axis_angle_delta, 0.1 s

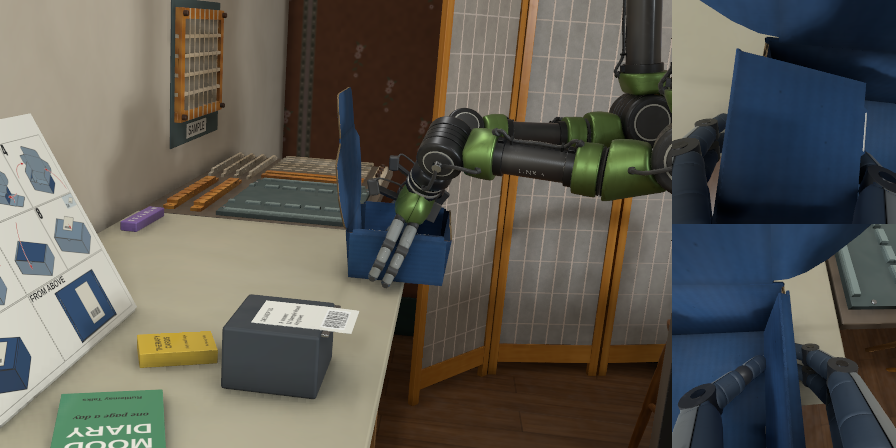R 477 -123 827, 57 -10 -82, 2 -99 14, 19, tips 0 -27 143, 12 9 147, -12 8 146. L 464 87 821, 36 6 -93, 5 -100 -5, 117, tips 0 68 145, 12 -65 147, -12 -67 147. Base. Camera 377 1386 1209, 13 -96 -24, -99 -14 6

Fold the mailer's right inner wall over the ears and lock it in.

right position: -0.1 0.3 -0.3; rotation: 0.29 0.65 0.70 0.5; gripper: 0.0; thumb: 0.0 2.6 -1.0; index: 0.0 -2.9 -1.7; middle: 0.0 -2.6 -1.5
left position: -0.2 0.1 -0.8; rotation: 0.97 0.22 0.03 1.9; gripper: 11.7; thumb: 0.0 0.0 0.1; index: 0.0 -0.1 0.0; middle: 0.0 -0.1 -0.1
base: 0.0 0.0 0.0
